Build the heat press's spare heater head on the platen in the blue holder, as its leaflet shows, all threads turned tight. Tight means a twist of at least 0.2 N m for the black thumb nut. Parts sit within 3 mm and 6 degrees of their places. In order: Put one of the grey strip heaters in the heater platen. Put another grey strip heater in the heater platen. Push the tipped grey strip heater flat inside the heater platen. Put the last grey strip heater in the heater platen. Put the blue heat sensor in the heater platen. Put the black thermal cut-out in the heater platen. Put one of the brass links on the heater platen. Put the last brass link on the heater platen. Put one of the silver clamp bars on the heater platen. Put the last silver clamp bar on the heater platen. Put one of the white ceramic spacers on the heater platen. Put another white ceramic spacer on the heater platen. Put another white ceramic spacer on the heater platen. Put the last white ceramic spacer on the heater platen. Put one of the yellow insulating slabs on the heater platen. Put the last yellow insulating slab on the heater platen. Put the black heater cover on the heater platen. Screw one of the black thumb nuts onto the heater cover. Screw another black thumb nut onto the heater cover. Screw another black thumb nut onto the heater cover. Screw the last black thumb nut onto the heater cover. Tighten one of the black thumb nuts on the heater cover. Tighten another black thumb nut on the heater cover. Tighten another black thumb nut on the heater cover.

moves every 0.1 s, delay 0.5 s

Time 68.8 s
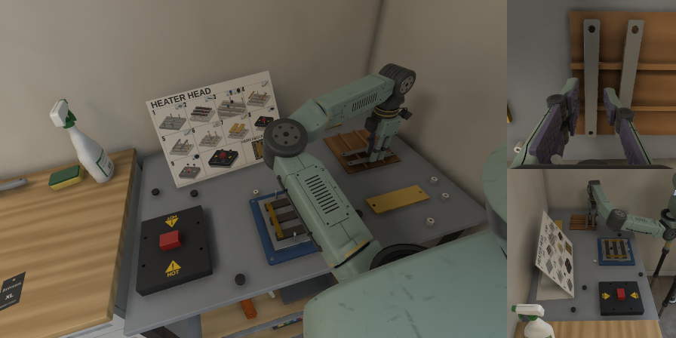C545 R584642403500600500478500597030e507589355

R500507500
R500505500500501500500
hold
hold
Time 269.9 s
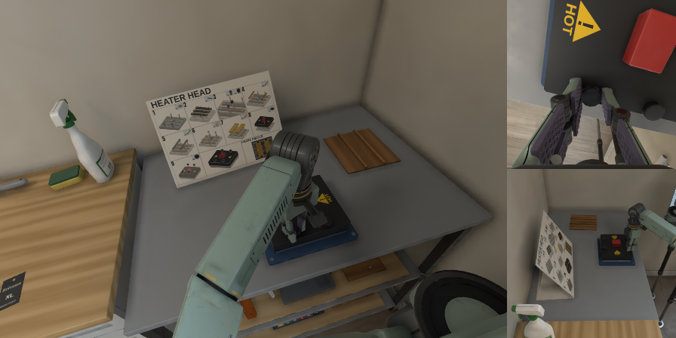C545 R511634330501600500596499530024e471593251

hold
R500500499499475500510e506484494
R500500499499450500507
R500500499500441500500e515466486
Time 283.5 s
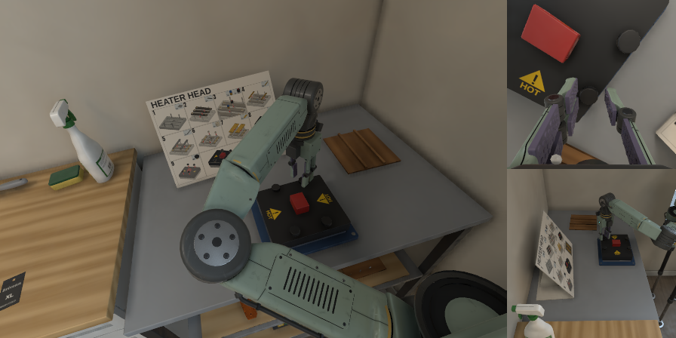C545 R518629371500600500414500550034e477582291

R484502496500442500500e497503492
R486503496500441501500e500497491
R488504496500442500500e499502494
R492504497500443500500e500499495
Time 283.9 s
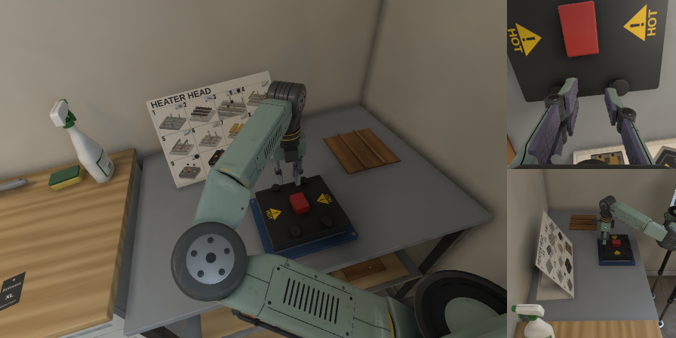C545 R508629368500600500407500464034e476581285

R495506499500441500500e498504499
R499508500499442500500e499501500
R500509500500440500500e501498499
R500507499500454500466e499503500
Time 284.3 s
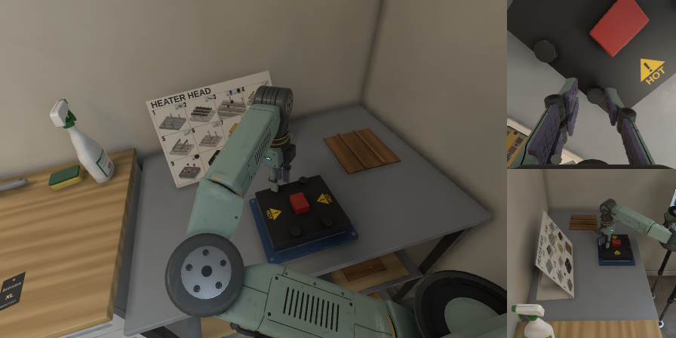C545 R502630367500600500466500406034e475582281

R500503500500478500500e497507501
hold
hold
R500500500
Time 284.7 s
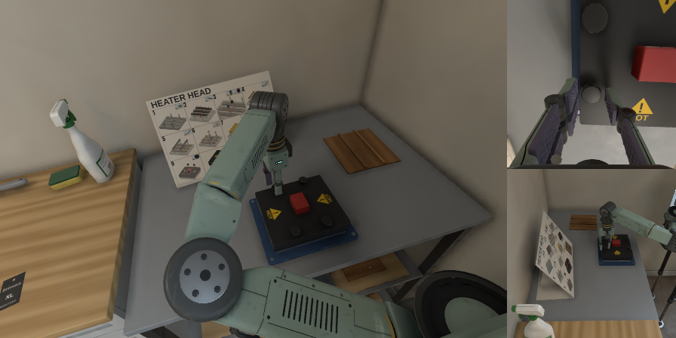C545 R501633366500600500550500414034e475581281

hold
hold
hold
hold
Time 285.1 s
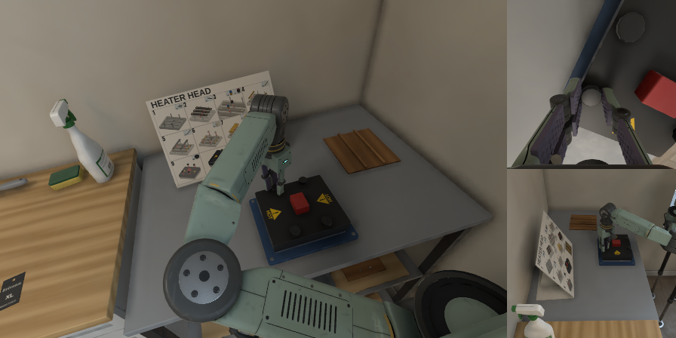C545 R501634366500600500566500425025e474583281

hold
R500500500500525500500
R500500500500550500500
R500500500500560500500
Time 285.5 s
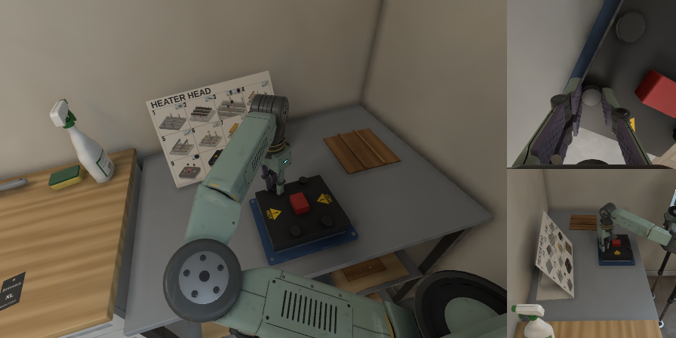C545 R501634366500600500566500425024e474583281

R501500500500560500500
R501500499500561500500e497511503
R501500499500561500500e499505502
R501500499499561500500e499503500
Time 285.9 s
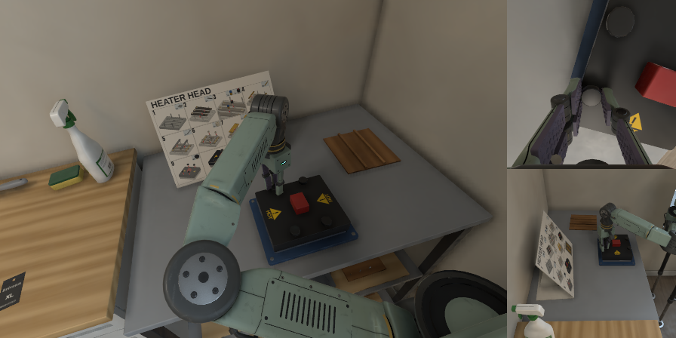C545 R501634366500600500536500407024e473586282

R501500499499562500500e500499500
R501500499499560500500
R500500498499562500500e501497499
R500500498499561500500
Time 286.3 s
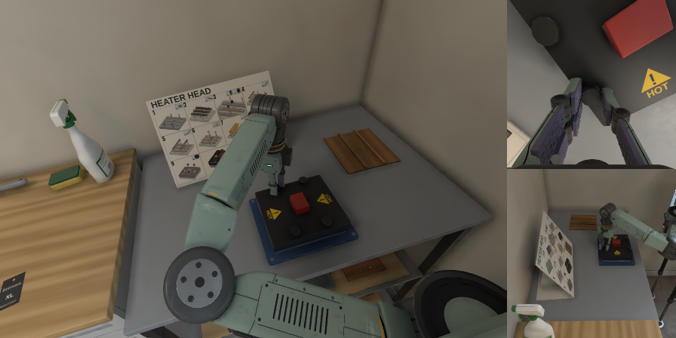C545 R501634367499600501450500413024e471591283

R500500498499561500500e501497499
R500500498499561500500e500499500
R500500498499561500500e500498499
R500500498499562500500e500500500
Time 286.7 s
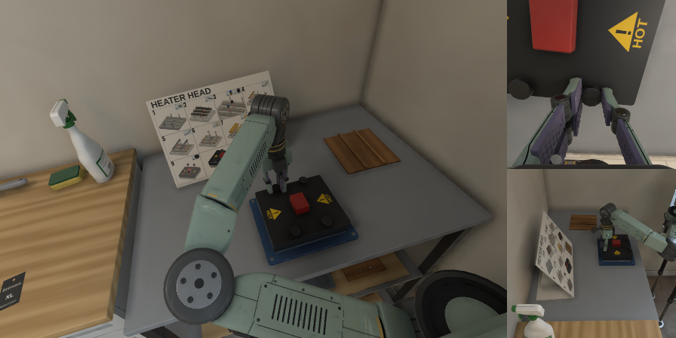C545 R501634367500600501403500474024e471593283

R500500499499562500500e500501501
R500499499500563500500e500500500
R500499499500562500500e499503501
R500499499499562500500e501497500
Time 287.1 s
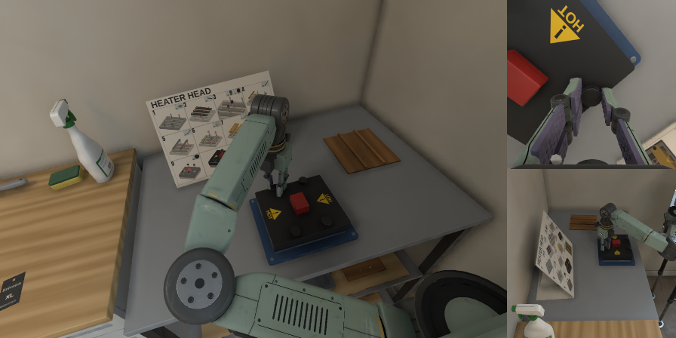C545 R501634367500600501426499568024e471592283

R500499499499559500500
R500499499500538500500
R500499499500516500500
R500499499
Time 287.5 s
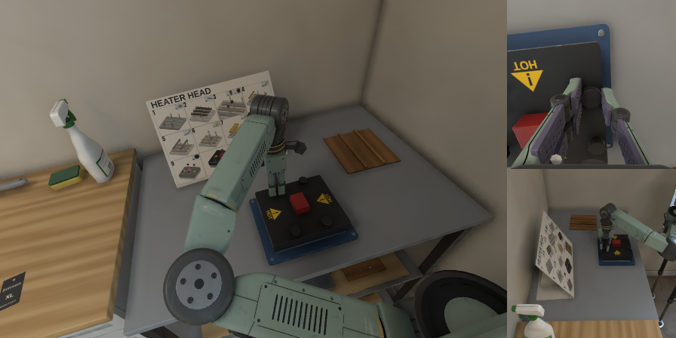C545 R501634367500600501505499600024e471593283

hold
R500499499500501500510
hold
hold
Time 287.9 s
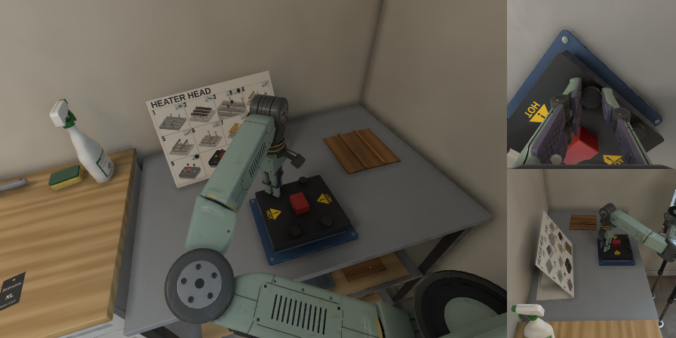C545 R501634367501600500557500582023e471594284

hold
R500499500500496500500
R500492500500477500500e504485497
R500486499500457500500
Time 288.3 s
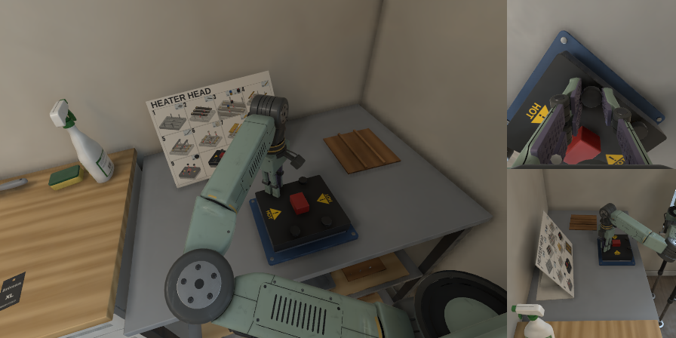C545 R501634366501600500558500581030e471594283

R505484495500447500500
R511487490500444500500
R517490483500445500500e506481486
R521493479500446500500e504487484
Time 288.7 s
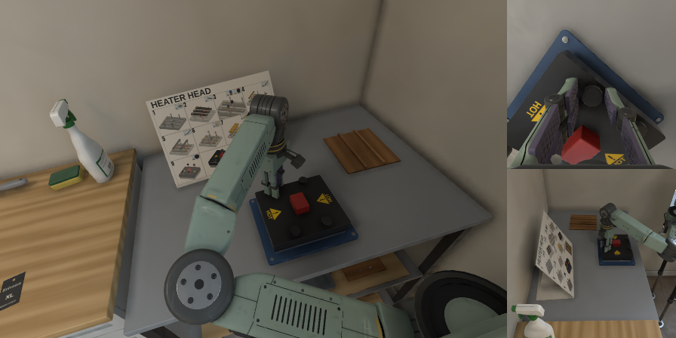C545 R501633366501600500547500588033e471591283

R523496477500447500500e505486482
R525499475500446499500e504490483
R526500475500446499500e500499486
R525500475499447499500e497506491
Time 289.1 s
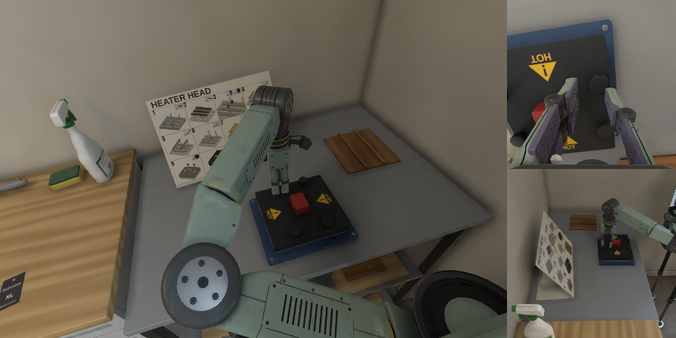C545 R505627362500600501469499595033e475581278

R524500475499448499500e499503491
R524500476499448499500e499502491
R524500477500446500500e500500492
R522500479500446500500e500500494
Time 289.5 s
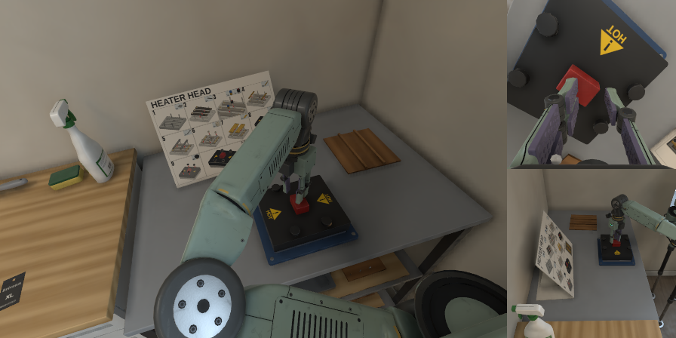C545 R516626351500600501411499546033e476577271

R517503483499444499500e497505497
R510508490499445499500e495510502
R504511495500445499500e496510502
R502512498500446500500e498503499
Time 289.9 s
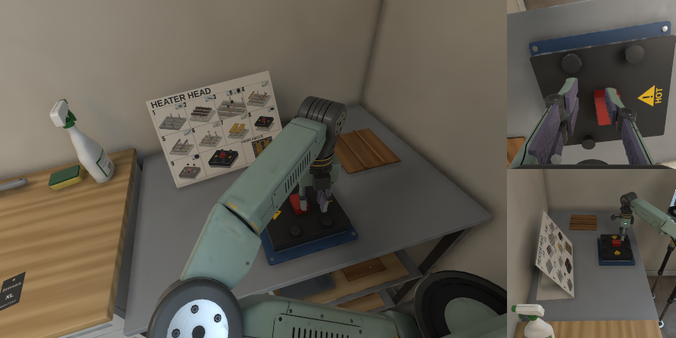C545 R526626341499600501404500471033e475578267

R501512499500444500500e500500499
R501512500500445499466e503495496
R500509500500461499500e503495496
R500503500500484500500e501498499
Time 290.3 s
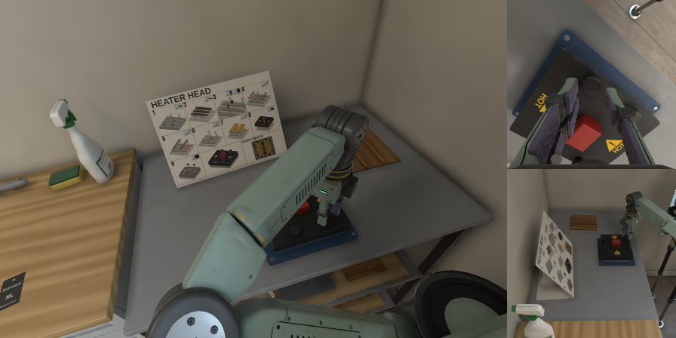C545 R531629336499600500456500410033e474581266

R500501500500496500500
hold
hold
hold
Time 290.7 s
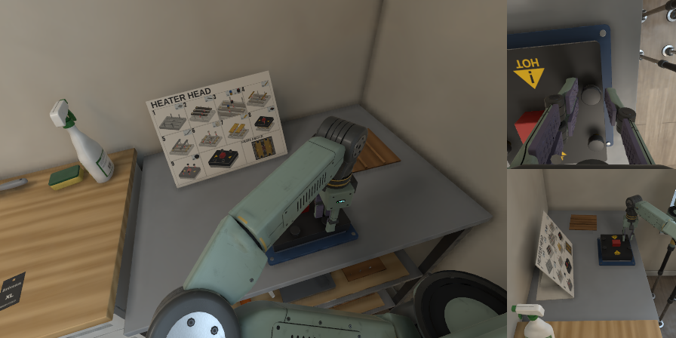C545 R531634336500600500527500404028e475579265

hold
R500500499500525500500
R500500499500550500500
R500500499500562500500e486538520
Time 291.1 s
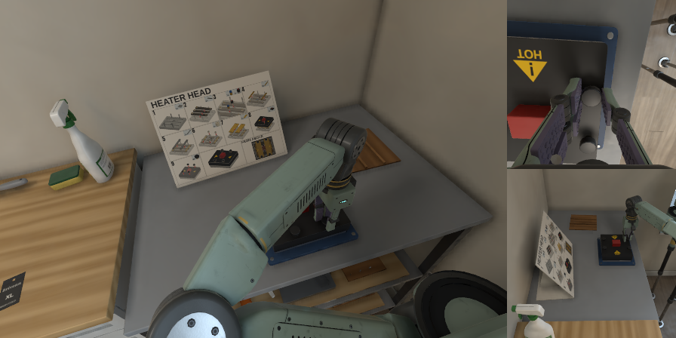C545 R531634336500600500531500405024e475579265

R500500500500561500500e491527515
R500500500500562500500e497511507
R500500499500561500500e499505503
R500500499500561500500e499503501
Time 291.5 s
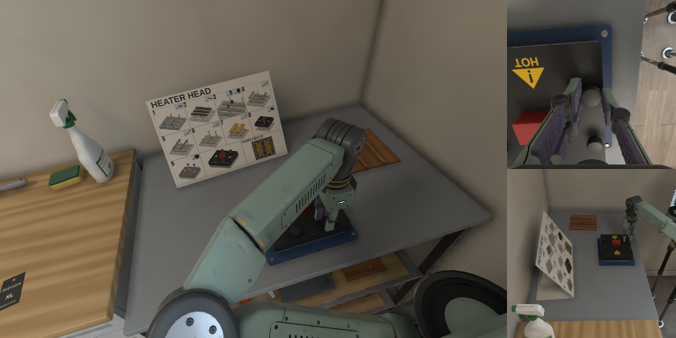C545 R531634336500600500507500400024e474581266

R500500499500562500500e501498499
R500500499500562500500e501499499
R500500499500562500500e501500500
R500500499500562500500e500502501
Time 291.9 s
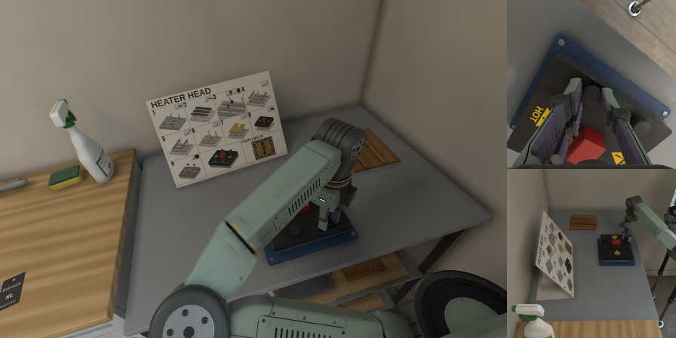C545 R531634336500600500420500440024e470592272

R500500499500560500500e500500500
R500500499500561500500e501497498
R500500499500562500500e500500500
R500500499500561500500e500502501
